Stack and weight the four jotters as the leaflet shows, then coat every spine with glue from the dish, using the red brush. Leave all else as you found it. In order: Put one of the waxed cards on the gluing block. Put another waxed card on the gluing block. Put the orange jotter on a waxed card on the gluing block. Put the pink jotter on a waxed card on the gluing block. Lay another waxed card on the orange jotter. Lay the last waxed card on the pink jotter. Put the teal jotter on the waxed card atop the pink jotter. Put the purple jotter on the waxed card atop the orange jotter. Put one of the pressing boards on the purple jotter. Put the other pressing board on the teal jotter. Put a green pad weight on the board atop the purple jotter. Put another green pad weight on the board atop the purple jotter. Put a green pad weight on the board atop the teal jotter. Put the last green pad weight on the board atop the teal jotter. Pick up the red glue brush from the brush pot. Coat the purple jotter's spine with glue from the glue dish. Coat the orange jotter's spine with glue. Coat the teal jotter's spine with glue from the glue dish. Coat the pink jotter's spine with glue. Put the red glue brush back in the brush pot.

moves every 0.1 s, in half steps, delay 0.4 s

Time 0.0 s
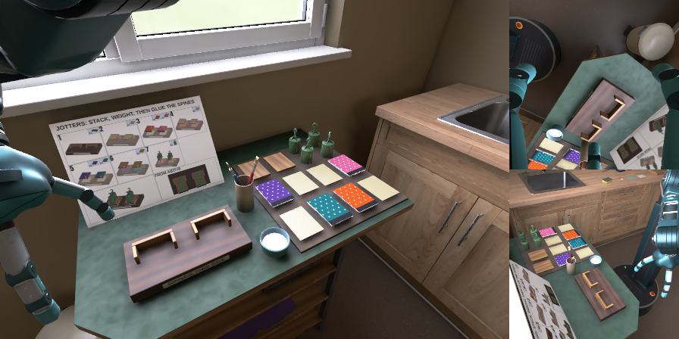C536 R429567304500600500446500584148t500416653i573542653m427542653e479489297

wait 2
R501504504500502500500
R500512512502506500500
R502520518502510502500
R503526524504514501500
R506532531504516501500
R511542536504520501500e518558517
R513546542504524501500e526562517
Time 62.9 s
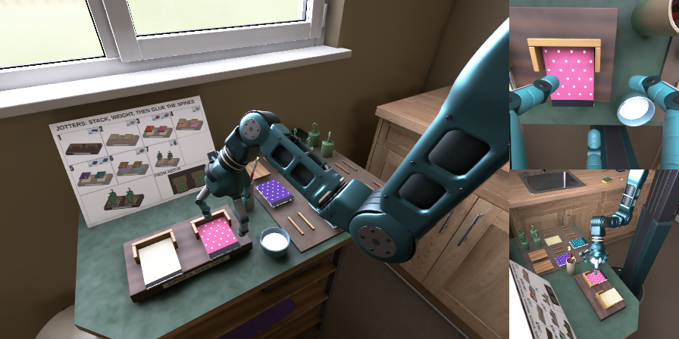C536 R484610363499600499600501499094t500444653i548528653m453527652e546571319

R587504566502498498500
R584506571
R584508575
R583508577
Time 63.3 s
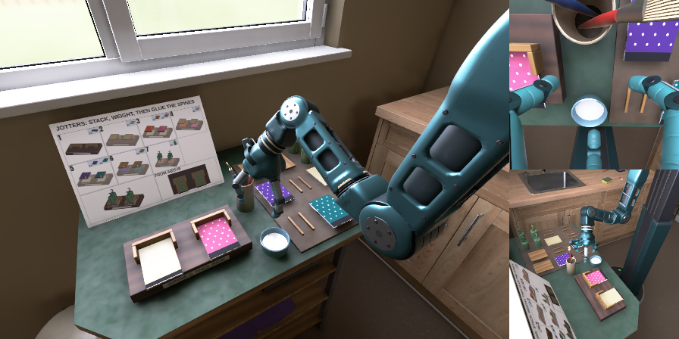C536 R503609376499600499600501499094t500444653i548528653m453527652e551572320

R585508579
R585510579
R585510577
R583512577
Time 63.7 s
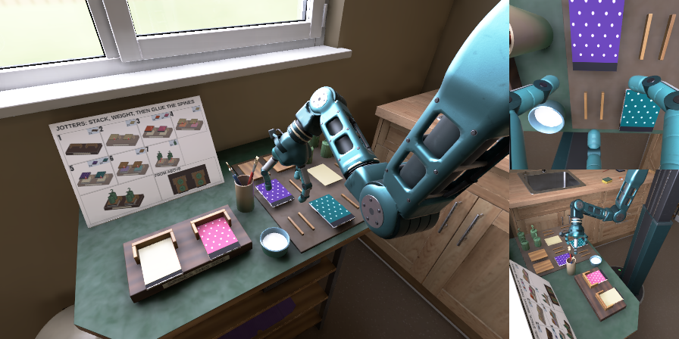C536 R521611391499600500600501499094t500444653i548528653m453527652e553570328

R583514577
R580518574
R575520567
R555522550
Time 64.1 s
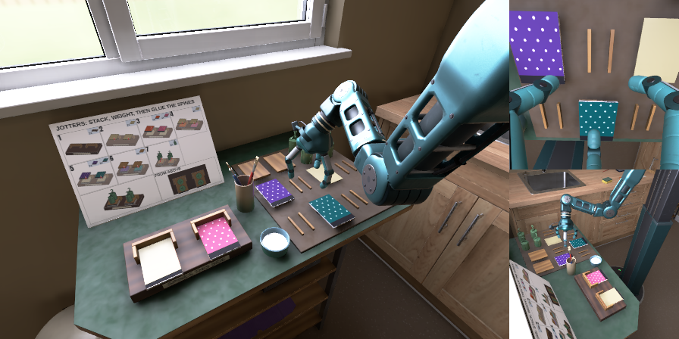C536 R539613407500600500600500499094t500444653i548528653m453527652e557567340

R535522530
R515514511
hold
R498500500
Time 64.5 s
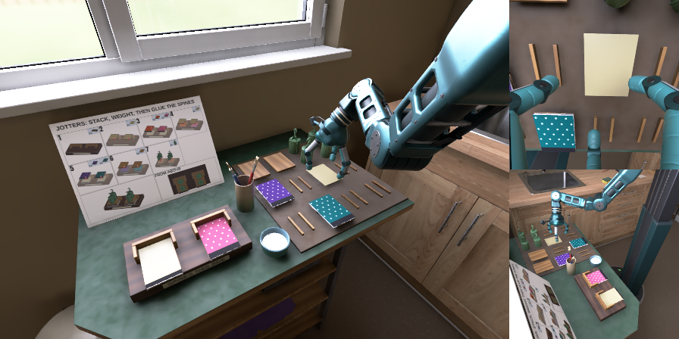C536 R554617422500600500600500499094t500444653i548528653m453527652e563559355

R498500500500498500500
hold
R500500500
R500502500
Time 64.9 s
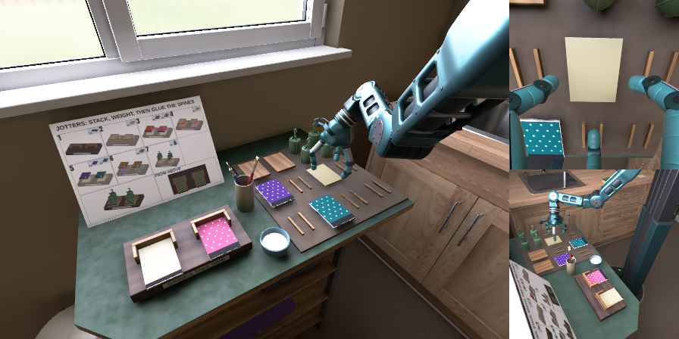C536 R557619425500600500600500499094t500444653i548528653m453527652e565556360

R502516498500502500500
R501530496500504500500
R501544494500504500500
R501548496
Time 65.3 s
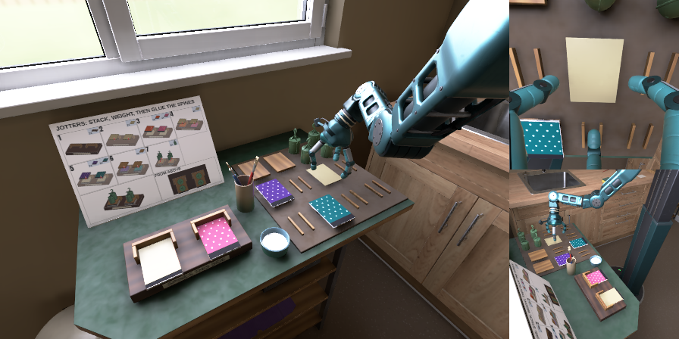C536 R557619425500600500600500500094t500444653i548528653m453527652e565555360

R502540500
R500524502
R500510500
hold
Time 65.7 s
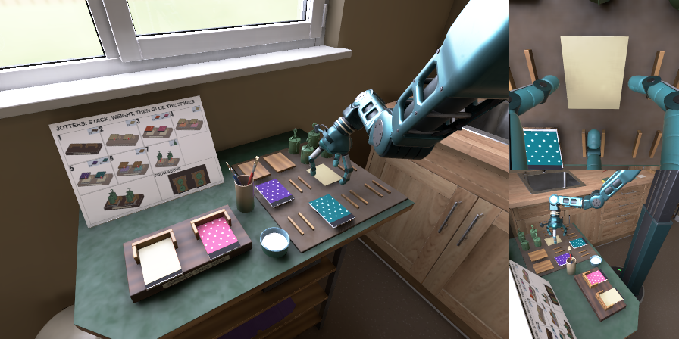C536 R557626424500600500600500498094t500444653i548528653m453527652e565556360

Ri501501500
Rt500502500i498499500m503499501
Rt500504500i496498500
Rt500504499m503498500
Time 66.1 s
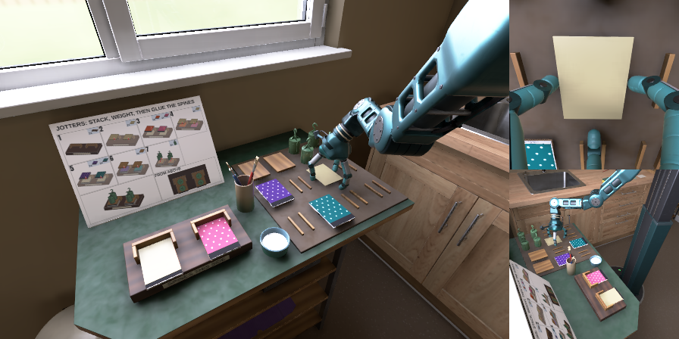C536 R558630424500600500600500498094t500444653i547527653m453527652e566555361

Ri496498500m504498500
R498504500i496497500m505497500
Rt500503500i494497500m505497500
Rt500504500
hold
Rt500504500
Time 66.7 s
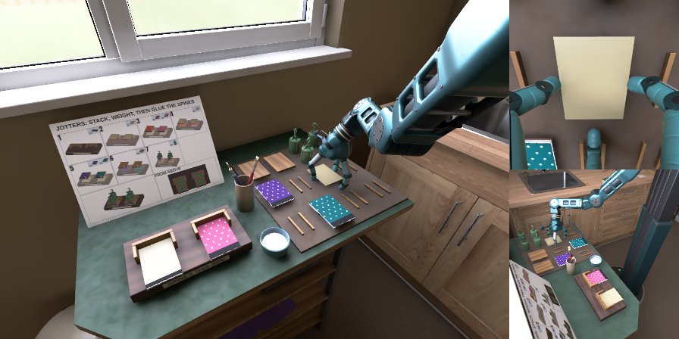C536 R558630424500600500600500498089t500447652i546527652m454526652e566555361

R498502498
R498492498
R498480498
R500464500
R499454496t500503500m501499500
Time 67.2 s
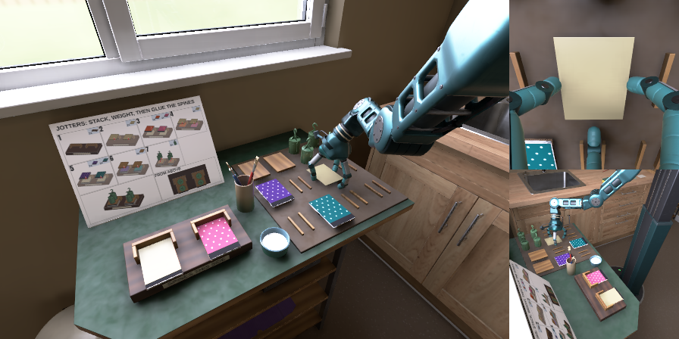C536 R558630424500600500600500498086t500447652i546526653m457525652e566554361

R489454488i496497500
R477460478
R458466464t500503500i497497500m499500500
R443468450
